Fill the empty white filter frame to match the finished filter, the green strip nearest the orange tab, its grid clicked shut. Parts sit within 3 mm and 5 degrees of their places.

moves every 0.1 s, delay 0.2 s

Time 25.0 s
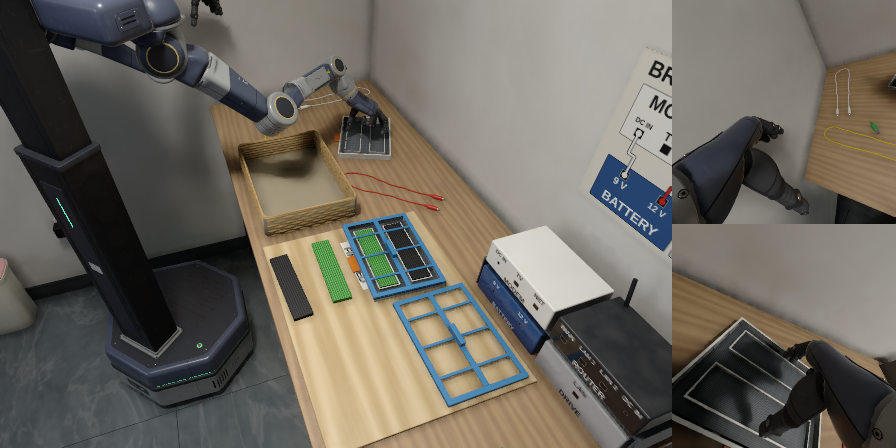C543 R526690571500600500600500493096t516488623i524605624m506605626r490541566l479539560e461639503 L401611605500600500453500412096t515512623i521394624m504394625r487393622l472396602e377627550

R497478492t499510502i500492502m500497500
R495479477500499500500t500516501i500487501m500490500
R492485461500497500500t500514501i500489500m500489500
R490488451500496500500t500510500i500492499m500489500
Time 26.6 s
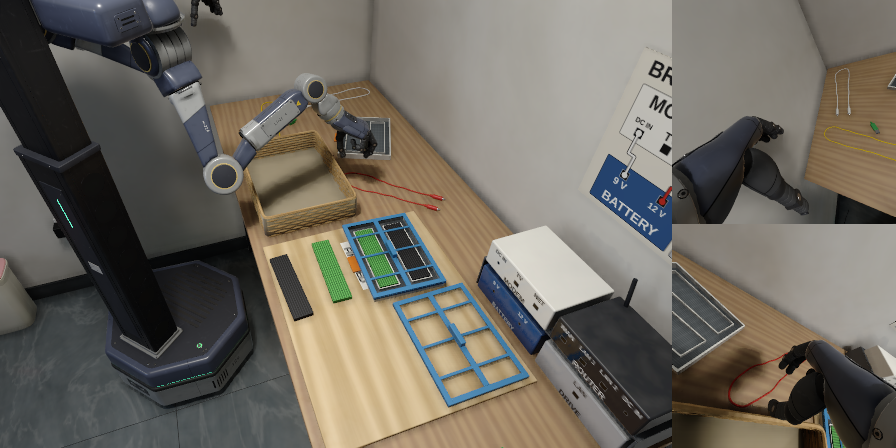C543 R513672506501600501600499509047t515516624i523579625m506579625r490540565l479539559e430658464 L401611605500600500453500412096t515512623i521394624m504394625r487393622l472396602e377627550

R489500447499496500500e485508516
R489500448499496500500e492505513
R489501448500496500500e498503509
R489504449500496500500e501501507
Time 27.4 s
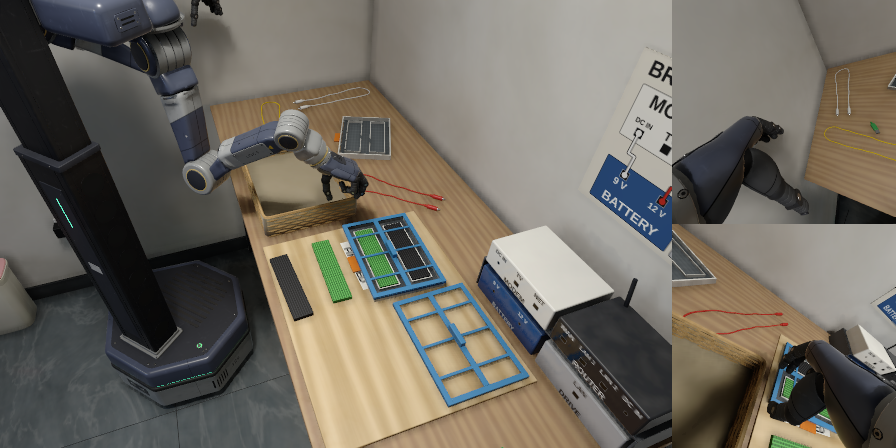C543 R505674461501600501598499520052t515514625i523580626m506580625r490540566l478539560e419664475 L401611605500600500453500412096t515512623i521394624m504394625r487393622l472396602e377627550

R489515450500497500500e518495497
R489516451499497500500e520493495
R490516454499497500500e522492493
R492513464500497499500e520492492
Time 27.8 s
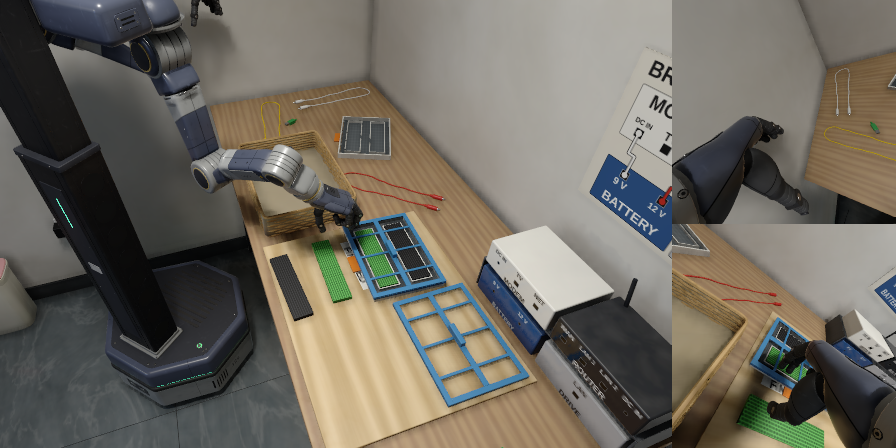C543 R501681439501600501597499526052t515514625i523580626m506580625r490540566l478539560e425663475 L401611605500600500453500412096t515512623i521394624m504394625r487393622l472396602e377627550

R494509475e515493494
R496504486499499500500e510495497
R498501494e506497499
R499500497
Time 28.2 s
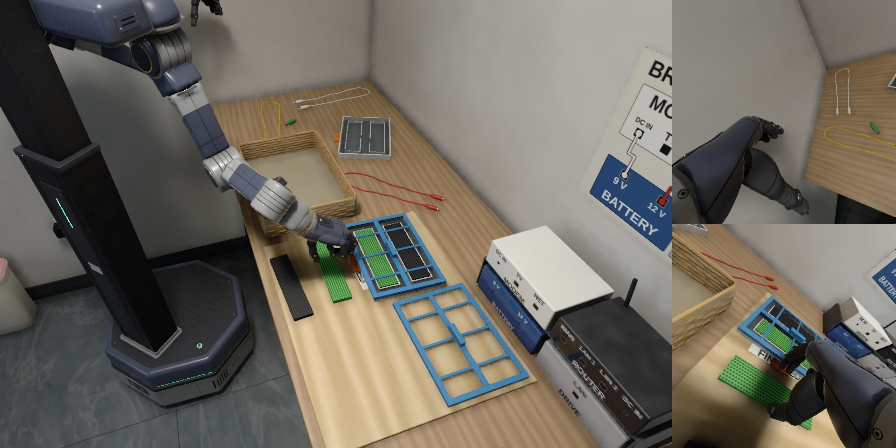C543 R498687423502600501596497530052t515514625i523580626m506580625r490540566l478539560e433659472 L401611605500600500453500412096t515512623i521394624m504394625r487393622l472396602e377627550

hold
hold
R498499500
hold
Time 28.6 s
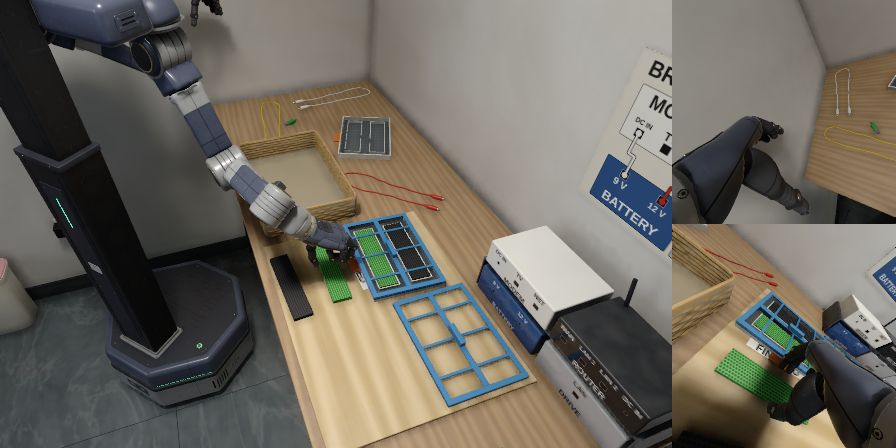C543 R498688421502600501595498530052t515514625i523580626m506580625r490540566l478539560e435659471 L401611605500600500453500412096t515512623i521394624m504394625r487393622l472396602e377627550

hold
hold
R500508500e503499503
R501517500e504499506
R501517500e502500505
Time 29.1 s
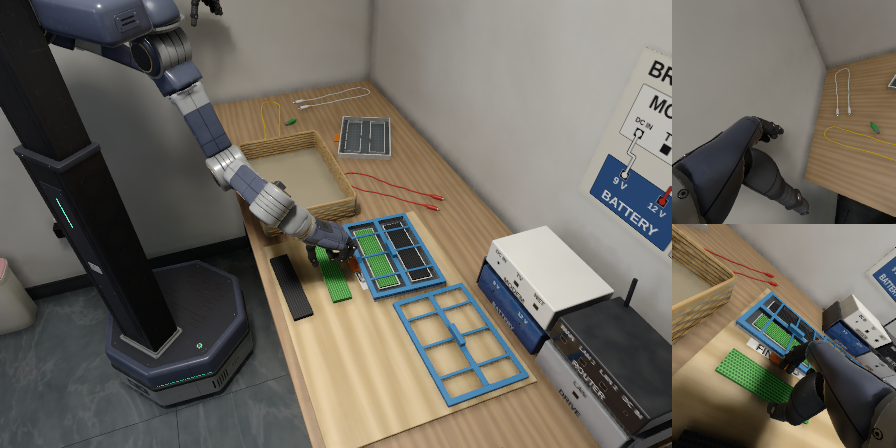C543 R497688421502600500595498530052t515514625i523580626m506580625r490540566l478539560e434659471 L401611605500600500453500412096t515512623i521394624m504394625r487393622l472396602e377627550

R499513500
hold
R498501500
hold
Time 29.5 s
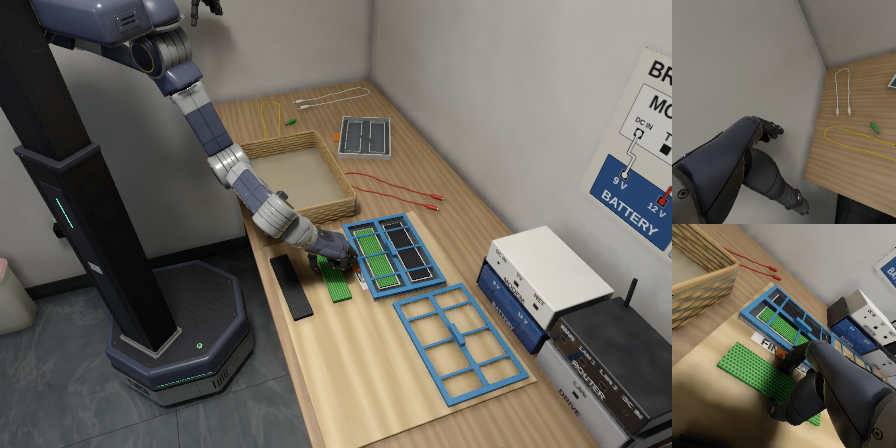C543 R498695422502600501595498530052t515514625i523580626m506580625r490540566l479539560e435659473 L401612605500600500453500412096t515512623i521394624m504394625r487393622l472396602e377627550

Rt500509500i500491500m500491500
Rt500513500i500488500m500488500
Rt500512500i500487500m500488500
Rt500503499i500499499m500500499
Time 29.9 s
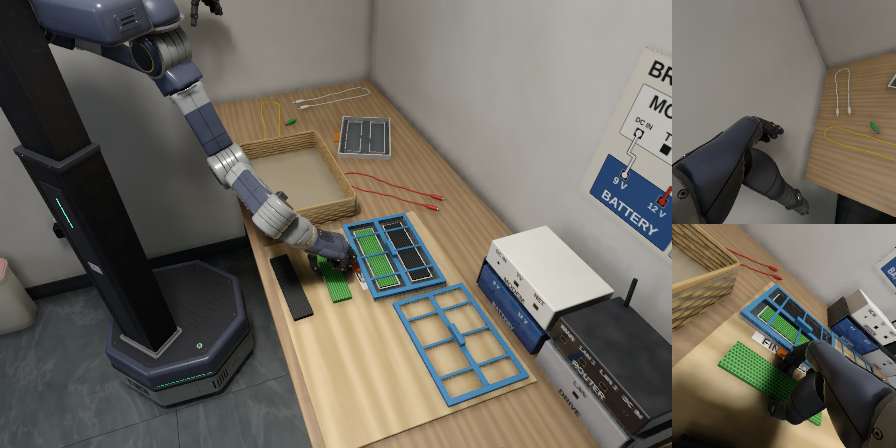C543 R498695422502600500595498530044t515517625i524575626m506576626r490540566l479539560e435659474 L401611605500600500453500412096t515512623i521394624m504394625r487393622l472396602e377627550

Rt501509498i499498499m500499498r500500498l500500498
R499500499t501515497i499496499m500497498r500500497l501500497
Ri499494498m500494498r500500497
Rt501514497i499491498m500492498r500500497l501501497
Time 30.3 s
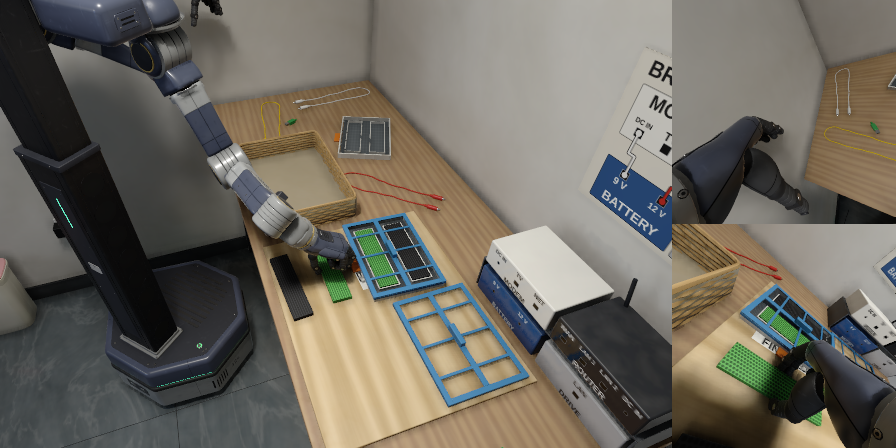C543 R498695422502600500595498530042t515518625i524574626m506575625r490540565l478539559e435659474 L401611605500600500453500412096t515512623i521394624m504394625r487393622l472396602e377627550

R499494500r500500497
R499486500r500500497l500500498
R499479500r500500497l500500498
R499474500
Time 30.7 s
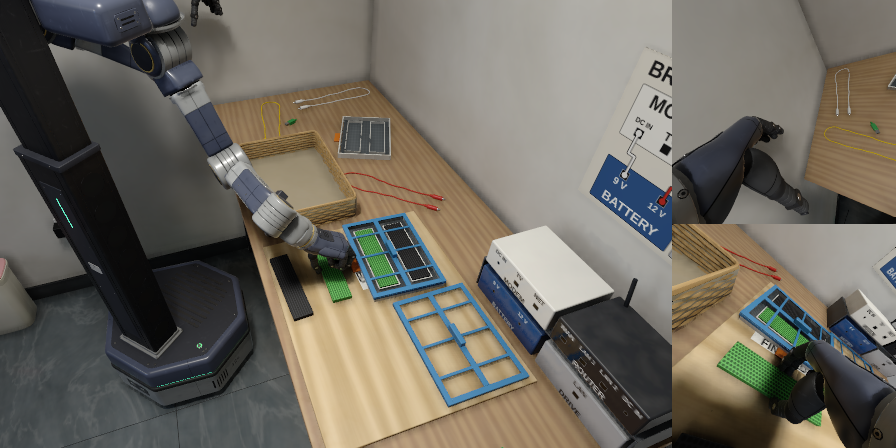C543 R498693422502600500595498530041t515519624i523574625m507574625r490540561l479540555e435659473 L401611605500600500453500412096t515512623i521394624m504394625r487393622l472396602e377627550

R499478500m499494499r500501497l500501498
hold
R499497499
Rr500501499l500501499
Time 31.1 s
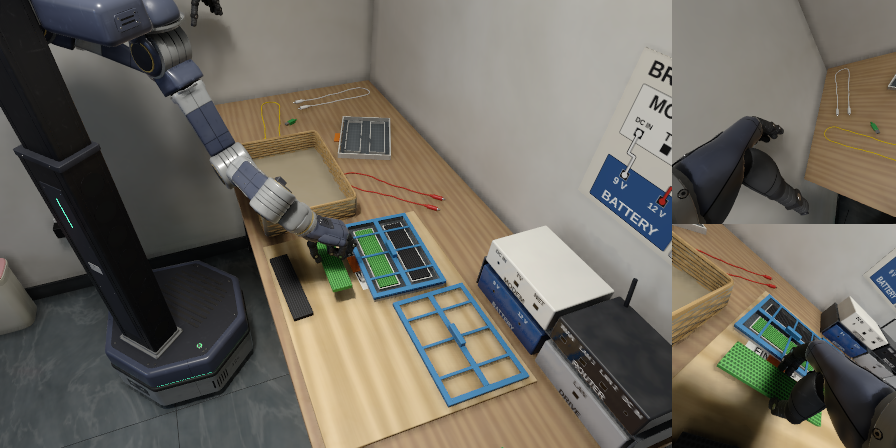C543 R498684422502600500595498530041t515519624i523574625m506574625r490541558l479541553e437658472 L401611605500600500453500412096t515512623i521394624m504394625r487393622l472396602e377627550

hold
R500496506
R502489517500501500500r499501499l500500499
R504482529500502501500
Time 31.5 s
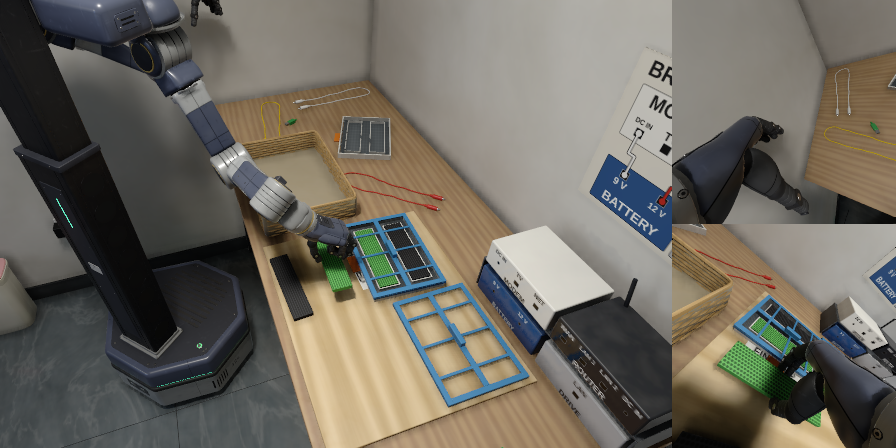C543 R498684422502600500595498530041t515519624i523574625m506574625r490542557l478542552e437657472 L401611605500600500453500412096t515512623i521394624m504394625r487393622l472396602e377627550

R505477539500503501500
R506477545499504501500
R507481548499504501500
R508487549500504501500
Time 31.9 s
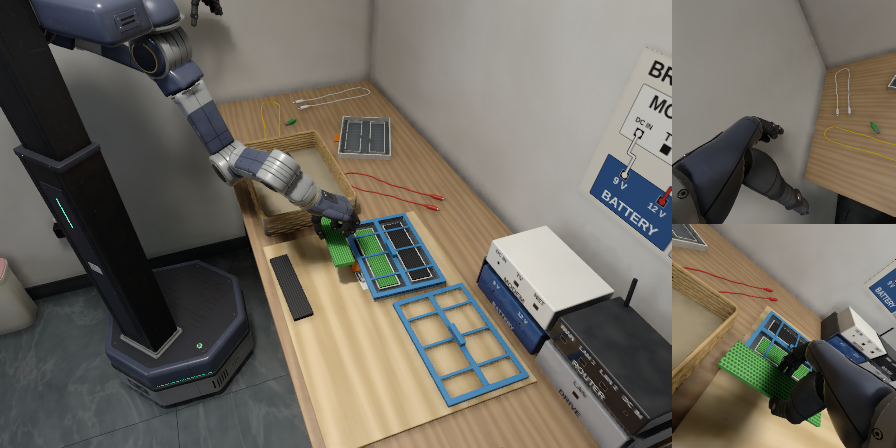C543 R500676436501600500596499526041t515519624i523574625m506574625r490542556l478542551e435659478 L401611606500600500453500412096t515512623i521394624m504394625r487393622l472396602e377627550

R508494550500504501500
R508498552500504501500
R507499552500505500500
R507499552500505500500
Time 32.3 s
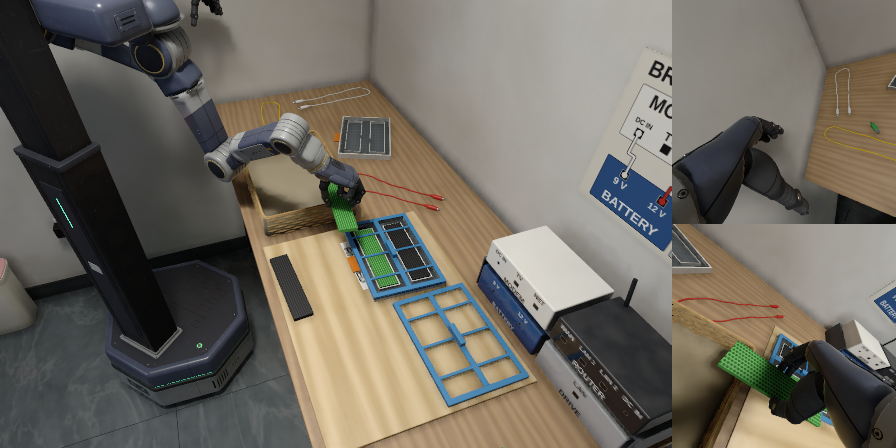C543 R504672458499600498598502520041t515519624i523574625m506574625r490542556l478542551e430662486 L401611605500600500453500412096t515512623i521394624m504394625r487393622l472396602e377627550

R507499552500504501500
R507499552500504501500
R506500552499504501500
R505500552499504501500
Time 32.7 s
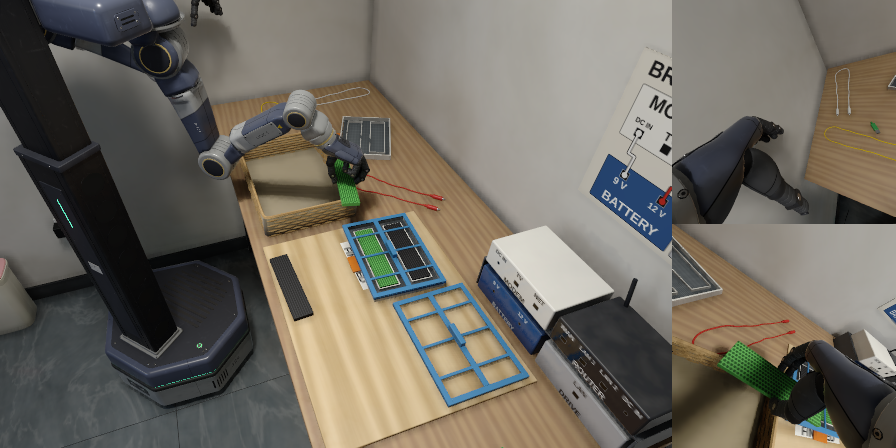C543 R508672481498600498599503513041t515519624i523574625m506574625r490542556l478542551e424664491 L401611606500600500453500412096t515512623i521394624m504394625r487393622l472396602e377627550

R506500552500504500500
R506501552500504500500
R505501552500504501500
R505503552499505501500
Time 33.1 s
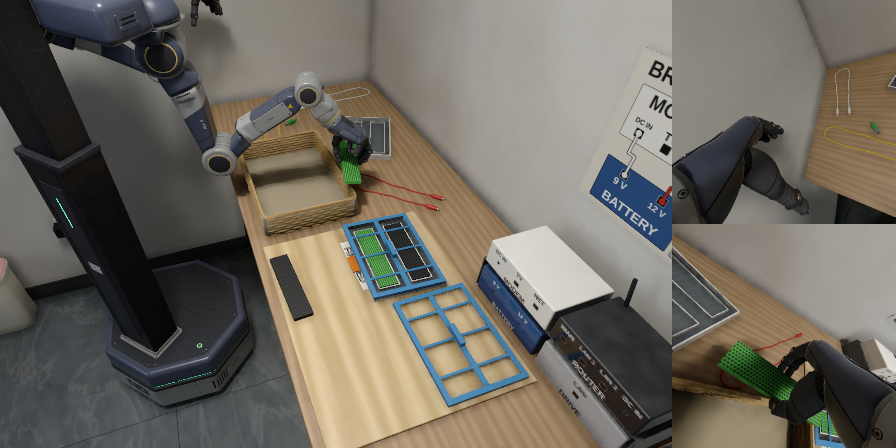C543 R511672504496600497600504507041t515519624i523574625m506574625r490542556l478542551e424664495 L401611605500600500453500412096t515512623i521394624m504394625r487393622l472396602e377627550

R504506552499505501500
R503511551500504501500
R503516549500504500500
R502518548500504500500
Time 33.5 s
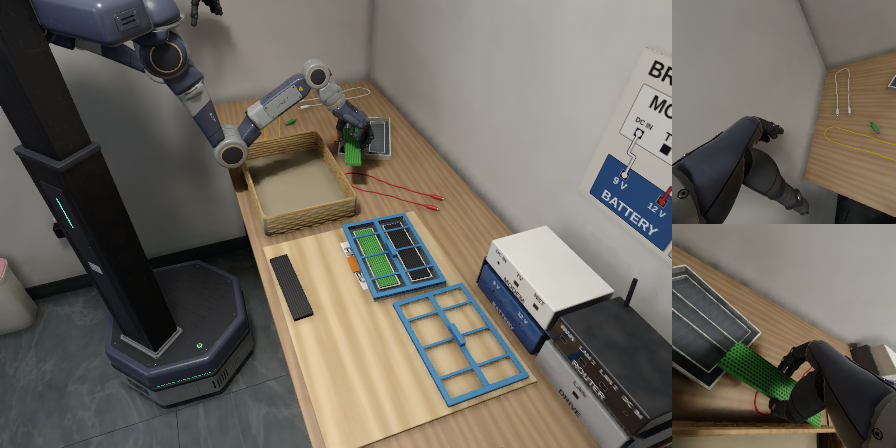C543 R513675527494600496600506500041t515519624i523574625m506574625r490542556l478542551e428662501 L401611606500600500453500412096t515512623i521394624m504394625r487393622l472396602e377627550

R501519547500503500500
R501517541500503500500
R500512531500503500500
R499507519500502500500
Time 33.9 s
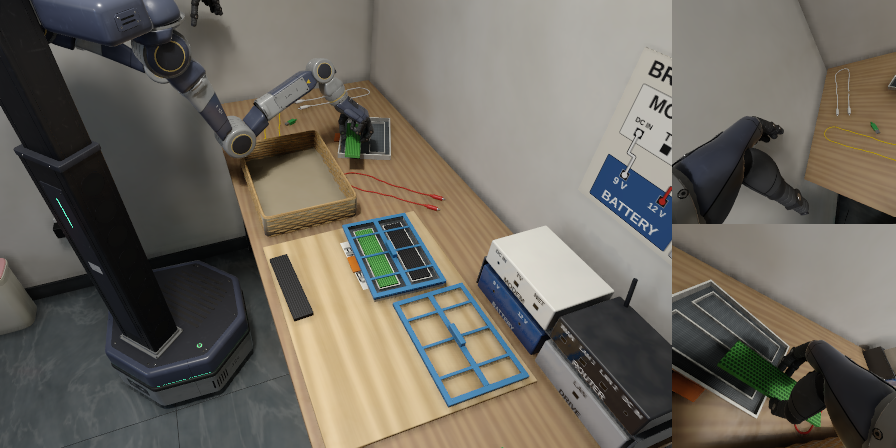C543 R515683548493600496600507495041t515519624i523574625m506574625r490542556l478542551e432659508 L401611605500600500453500412096t515512623i521394624m504394625r487393622l472396602e377627550

R499503509
R499500503
hold
Rt500514498i500493499m500493498r500501500
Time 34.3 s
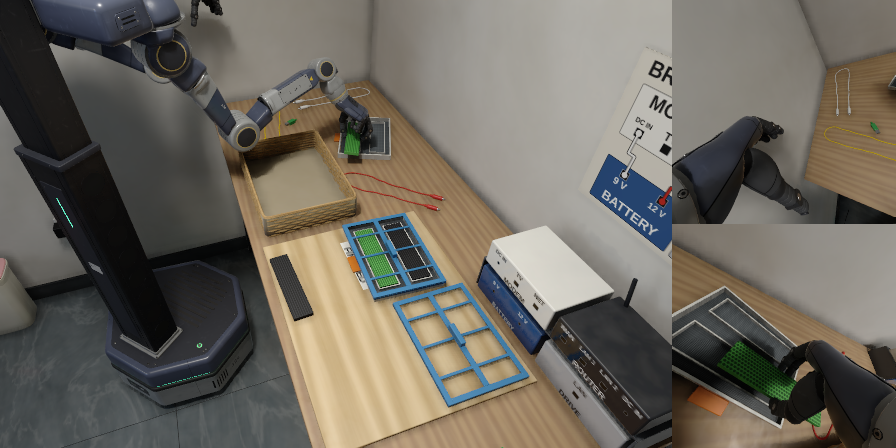C543 R515686555492600495599507492041t515519624i523574625m506574625r490542556l478542551e434657512 L401611605500600500453500412096t515512623i521394624m504394625r487393622l472396602e377627550

hold
hold
hold
hold
hold
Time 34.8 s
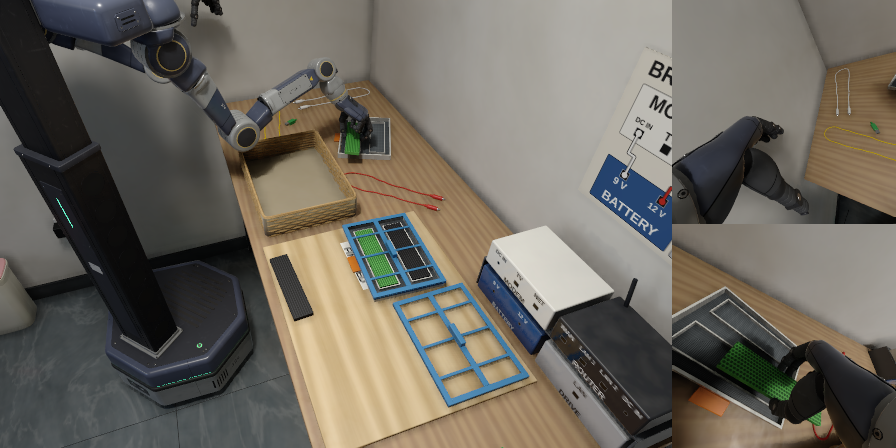C543 R515687556493600496599507492041t514518624i524574625m506574625r490543556l478542551e434657512 L401611605500600500453500412096t515512623i521394624m504394625r487393622l472396602e377627550

R499502512
R500505525500501501500
R500506533
R500507533
R499507524
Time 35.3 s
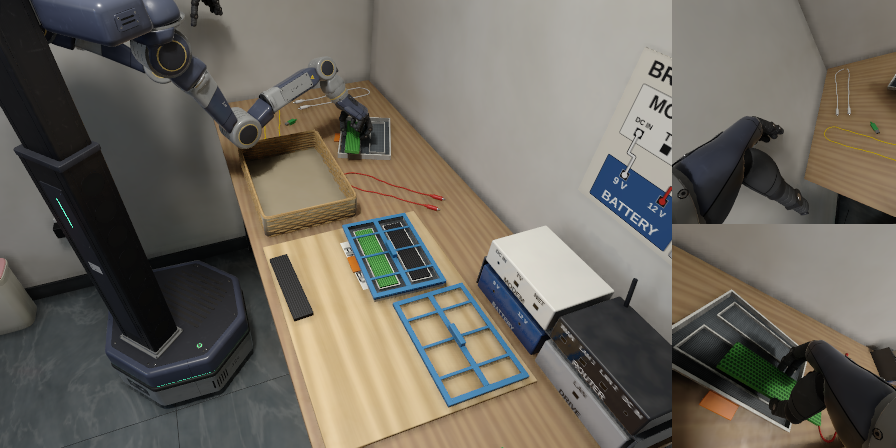C543 R515688561492600496599508492041t514518624i524574625m506574625r490543556l478542551e435655515 L401611605500600500453500412096t515512623i521394624m504394625r487393622l472396602e377627550

R499507512
R499506506500500500500
R500504504
R501501504500500499500
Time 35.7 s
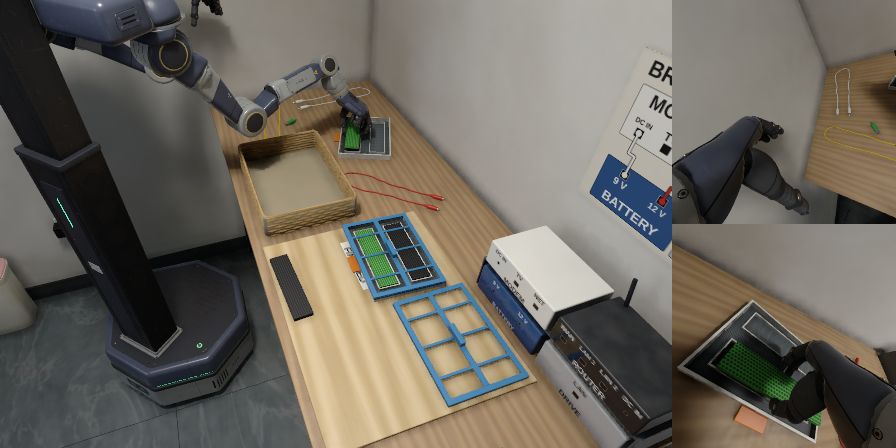C543 R516692572491600495599508491041t514518624i524574625m506574625r490543556l478542551e438651521 L401612606500600500453500412096t515512623i521394624m504394625r487393622l472396602e377627550

R501501503501500498500t502515497
R499502501502500494500
R496503499503500492500t501511498i499495499m500495498
R496501499502500494500t500504500i500498500m500498500
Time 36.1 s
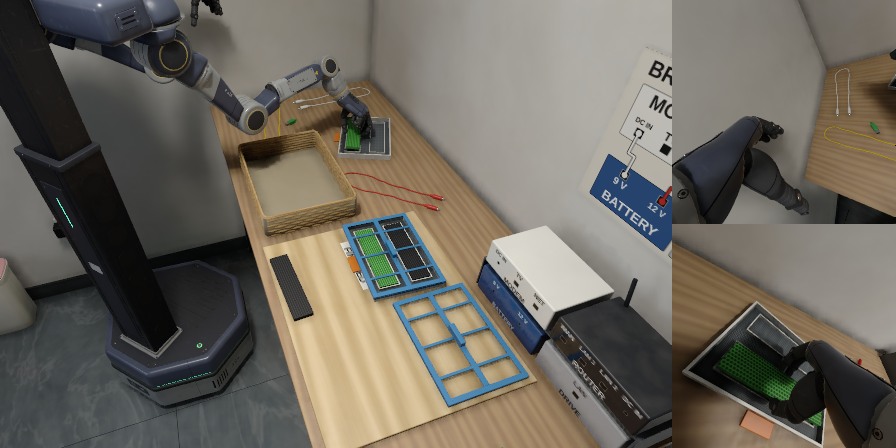C543 R517693573492600495599507491041t514518624i524574625m506574625r490543556l478542551e438650522 L401611605500600500453500412096t515512623i521394624m504394625r487393622l472396602e377627550

Rt499499500i500501500m500501500
Rt500498500i500502500m500502500
Rt500497500i500503500m500504500
Rt500496500i500504500m500504500
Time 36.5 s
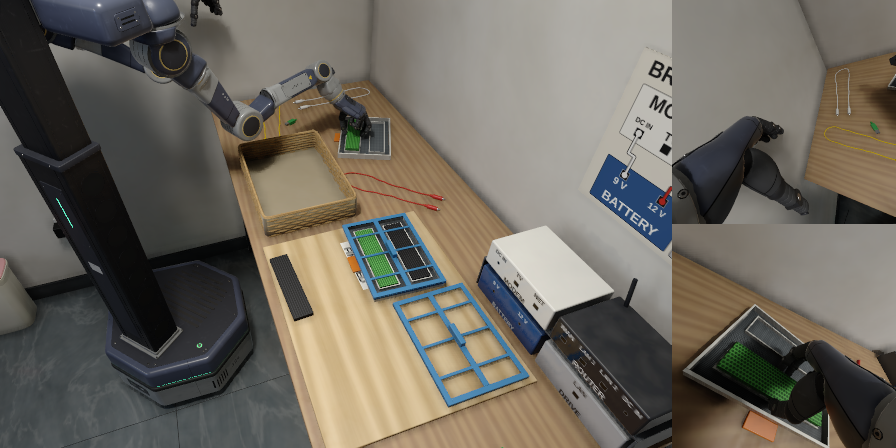C543 R516694573500600498600499491043t515517625i524574625m506574625r490543556l478542551e435653519 L401611605500600500453500412096t515512623i521394624m504394625r487393622l472396602e377627550

Ri500504500
Rm500502500r500500501l500500501
Ri500501500r500498503l501499503
hold
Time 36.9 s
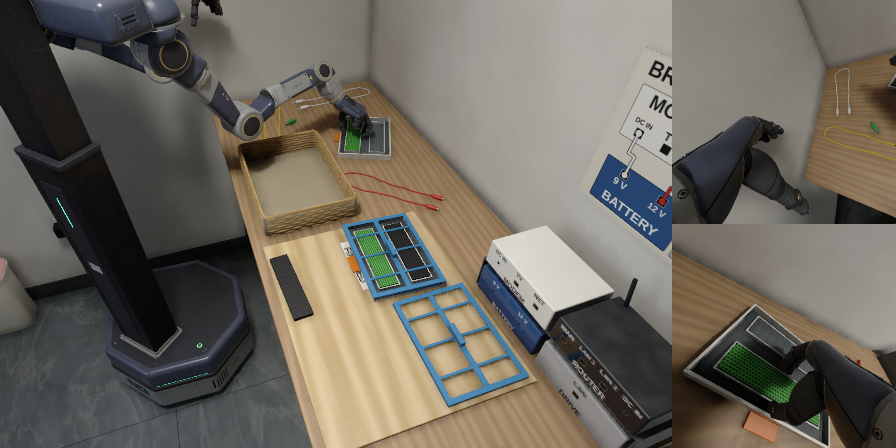C543 R516694573500600498600500491051t514513625i524579625m506579625r490543556l478542551e435653519 L401611605500600500453500412096t515512623i521394624m504394625r487393622l472396602e377627550

Rr500499502
Rr500500501
hold
R499497499
R499487497
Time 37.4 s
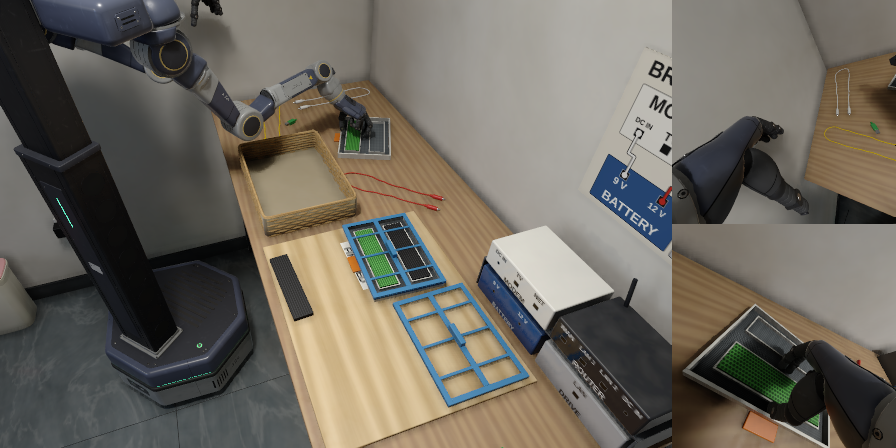C543 R516694573500600498600500491052t514513625i524580625m506580625r490541559l478540554e435653519 L401611605500600500453500412096t515512623i521394624m504394625r487393622l472396602e377627550

R497477492r500500502l500500502
R493474477i500501500r500499504l500498503e497508488
R489476462t501500500r500499505e492514479
R487479453r500499503l501499503
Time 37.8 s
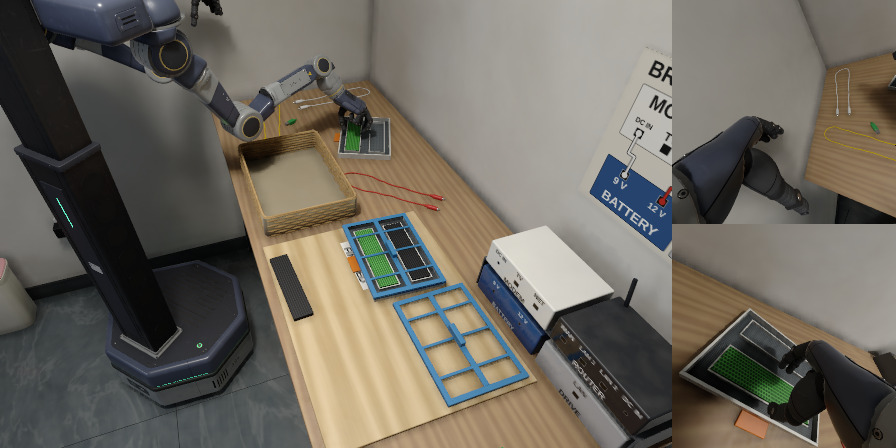C543 R516688571500600498600499491052t514513625i524580625m506580625r490541561l478540555e435653519 L401612606500600500453500412096t515512623i521394624m504394625r487393622l472396602e377627550

R487480450r500500502
R487481449r500500502
R486482449l500500501
R486483449l500500501
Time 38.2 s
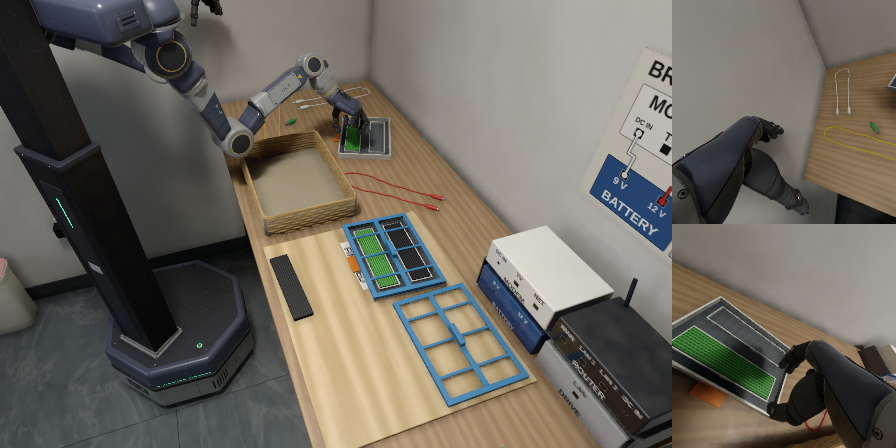C543 R511679551501600498600499491053t515513625i524580625m506580625r490540565l479539558e430660509 L401611605500600500453500412096t515512623i521394624m504394625r487393622l472396602e377627550

R486485448
R486490447500499500500
R486496447500497500500
R486499447500495500500
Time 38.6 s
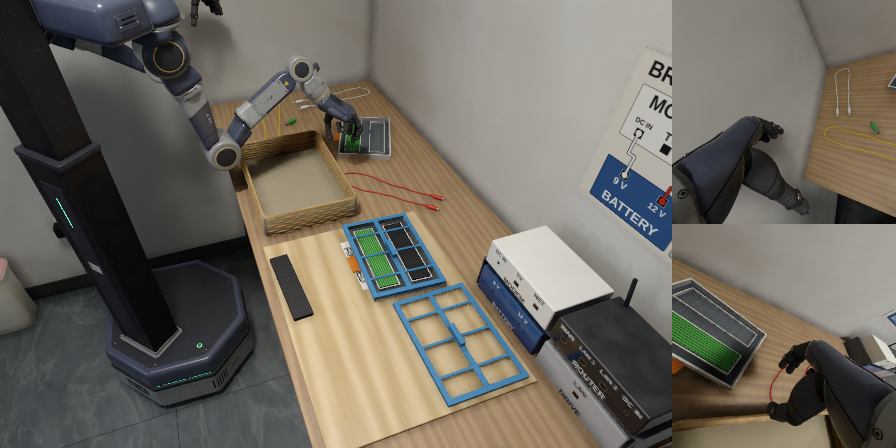C543 R505672528501600498600499491053t515513625i524580625m506580625r490540566l479539559e422664500 L401611605500600500453500412096t515512623i521394624m504394625r487393622l472396602e377627550

R486499447500494500500
R486499446500494500500
R485499446500494500500
R485499447500494500500
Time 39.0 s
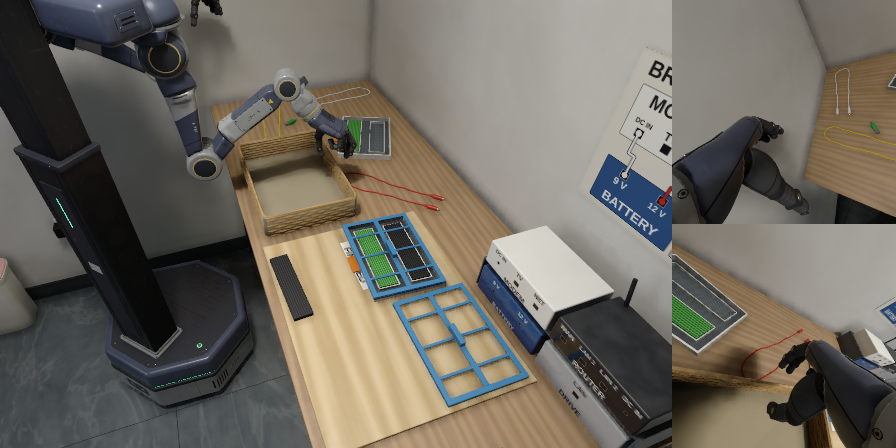C543 R499672505501600499600499499053t515513625i524580625m506580625r490540566l479539559e412666493 L401611605500600500453500412096t515512623i521394624m504394625r487393622l472396602e377627550

R486499447500494500500
R486499447500493500500
R485500447499493500500
R486501447499494500500
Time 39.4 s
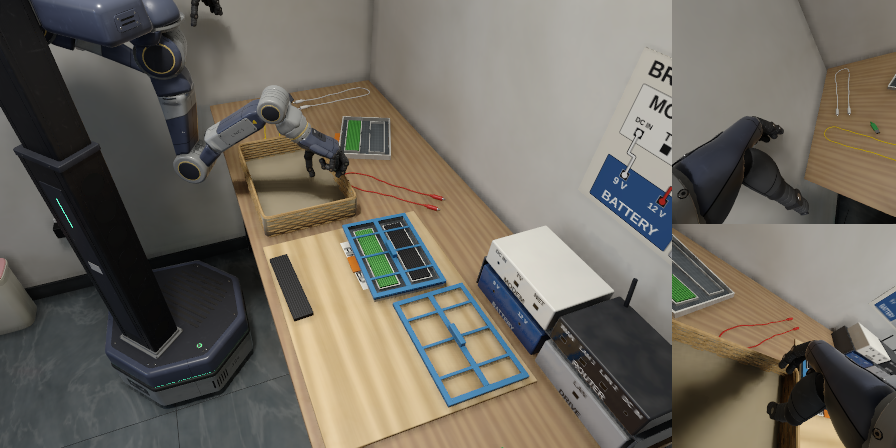C543 R493672482501600500600499509053t515513625i524580625m506580625r490540566l479539559e407667491 L401611605500600500453500412096t515512623i521394624m504394625r487393622l472396602e377627550

R486502447500494500500
R486506447500493500500
R486511448500493500500
R486513448500494500500
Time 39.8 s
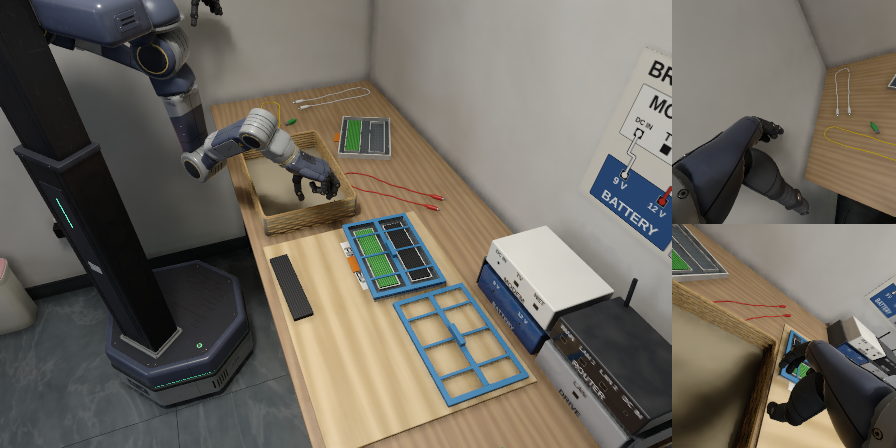C543 R487673459502600500598498518053t515513625i524580625m506580625r490540566l479539559e413666491 L401611605500600500453500412096t515512623i521394624m504394625r487393622l472396602e377627550

R486513448500494500500
R486513449500494500500
R486513449499494500500
R486514449499494500500
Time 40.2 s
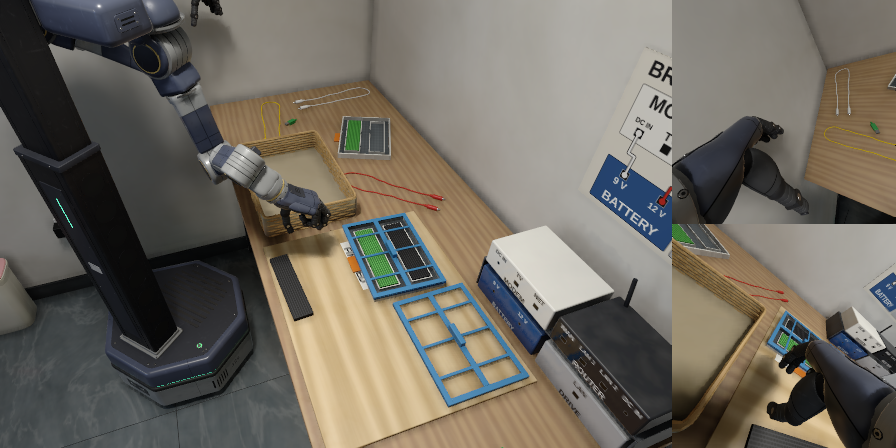C543 R482678436502600501596498528053t515513625i524580625m506580625r490540566l479539559e425664485 L401611605500600500453500412096t515512623i521394624m504394625r487393622l472396602e377627550

R486515452500494501500
R488513461499495500500e516486473
R492509472499496500500e514488482
R495504485e510491490
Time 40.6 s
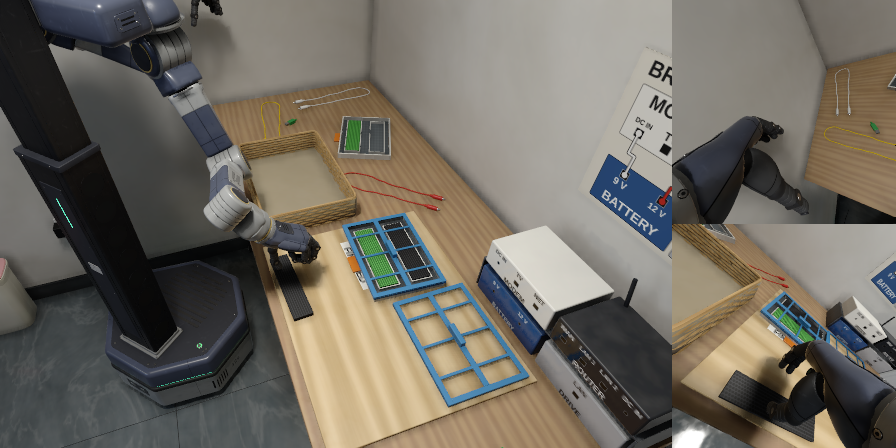C543 R476685415501600501593498536053t515513625i524580625m506580625r490540566l479539559e435659472 L401611605500600500453500412096t515512623i521394624m504394625r487393622l472396602e377627550

R497501494e507495496
R499500498
hold
hold
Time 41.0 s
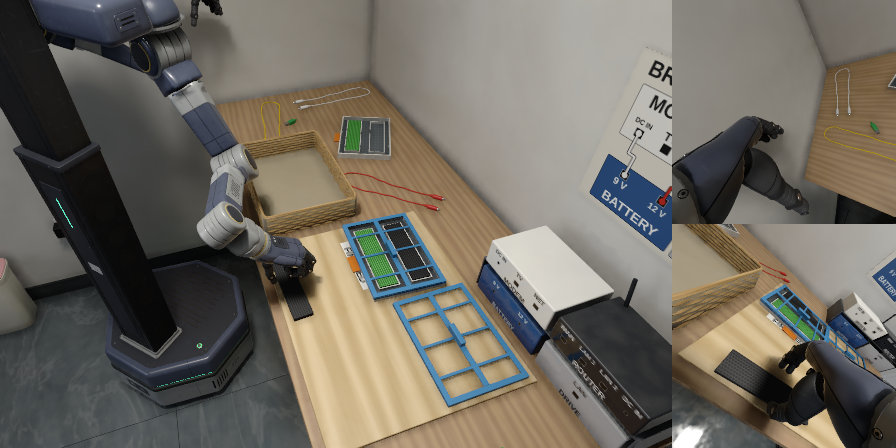C543 R474687409501600501592498539053t515513625i524580625m506580625r490540566l479539559e439655467 L401612606500600500453500412096t515512623i521394624m504394625r487393622l472396602e377627550

hold
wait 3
R499509500
R499517501e500501504
R499518500e502500505
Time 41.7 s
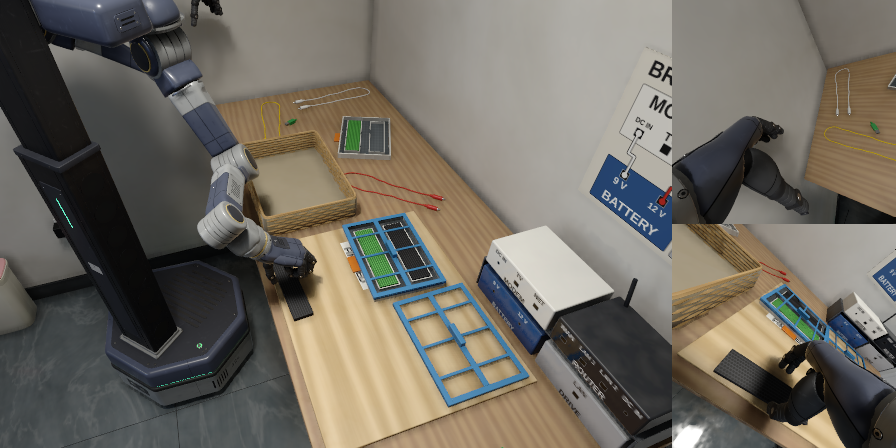C543 R475687409501600500592499539053t515513625i524580625m506580625r490540566l479539559e439655467 L401611605500600500453500412096t515512623i521394624m504394625r487393622l472396602e377627550

R499513500e503500503
R499507500
R499501500
hold
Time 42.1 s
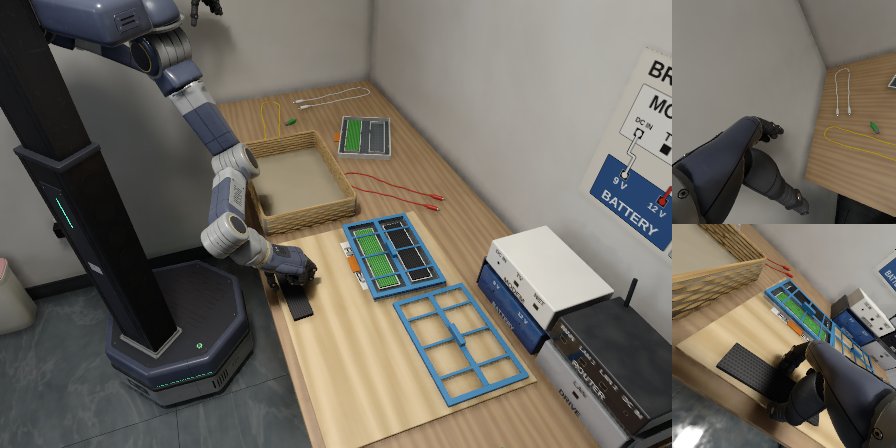C543 R475694409501600501592499539053t515513625i524580625m506580625r490540566l479539559e440655468 L401612605500600500453500412096t515512623i521394624m504394625r487393622l472396602e377627550

Rt500504500i500496500m500496500
Rt500512500i500488500m500488500
Rt500512500i500488500m500488500
Rt500508500i500488500
Rt500505499i499500500m500500499r500500499
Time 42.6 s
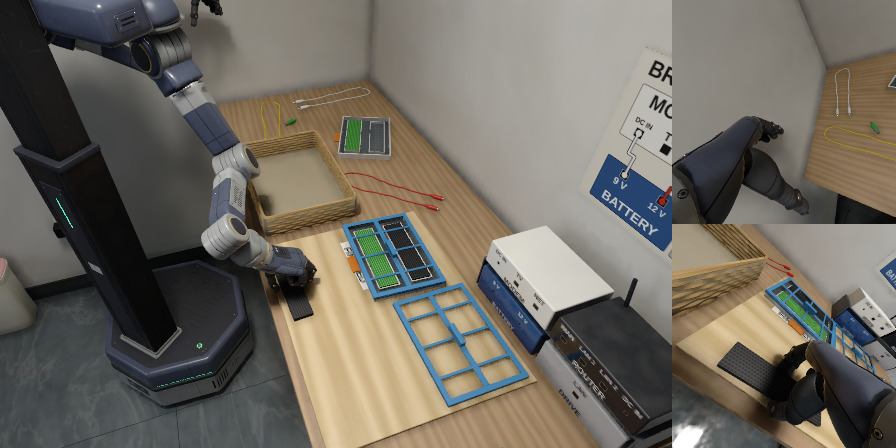C543 R475695410501600500592499539044t515517625i524576625m506575625r490540566l479539559e440655468 L401611605500600500453500412096t515512623i521394624m504394625r487393622l472396602e377627550

Rt501512498i499499499m500498498r500500497l500501498
Rt501516496i499498498m500496497l501500497
Rt501514497i499495498r500500497l501501497
R499498500t501514497i499491498m499491498r500500497l501501498
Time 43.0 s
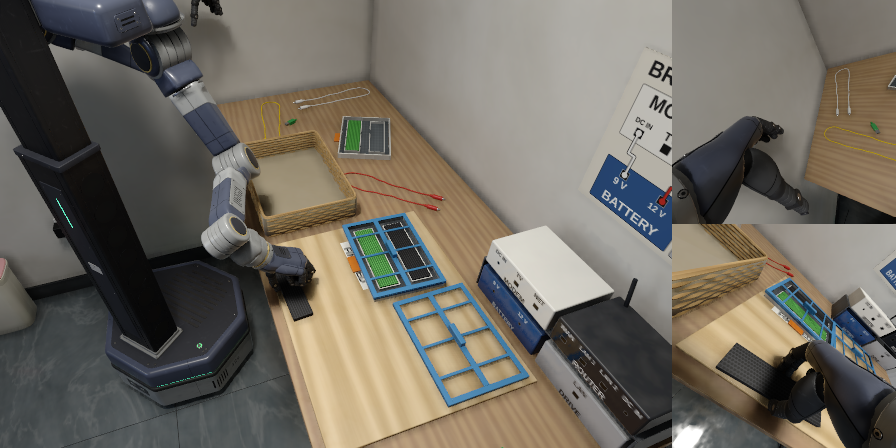C543 R475695410501600500592499539042t515517625i524574626m507574626r490540565l478539559e440655468 L401611605500600500453500412096t515512623i521394624m504394625r487393622l472396602e377627550

R499491500t501513498r500500497l501501498
R499482499r500500497l500500498
R499476499
R499475500t501515497r500501497l500500498
